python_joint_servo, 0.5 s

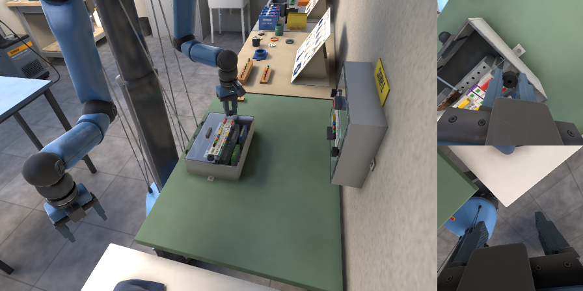R joints 41 5 104 0 -109 -41, 365 -468 131, 0 0 -100, 0 -100 0, 79. L joints -8 -29 128 0 -99 165, 254 191 100, 0 0 -100, 39 92 0, 25. Torso joints 832. Base. Camera 925 -433 738, -58 47 -67, 68 73 -8
right.servo_j([0.722, 0.084, 1.816, -0.004, -1.897, -0.723])
right.gripper.move(0.079)
left.servo_j([-0.136, -0.505, 2.233, 0.000, -1.732, 2.875])
left.gripper.move(0.025)
torso.move(0.832)
base.move(0.000, 0.000, 0.000)

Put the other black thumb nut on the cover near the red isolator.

right.servo_j([0.354, -0.102, 2.010, 0.001, -1.908, -0.354])
right.gripper.move(0.039)
left.servo_j([-0.142, -0.514, 2.227, 0.001, -1.710, 1.975])
left.gripper.move(0.013)
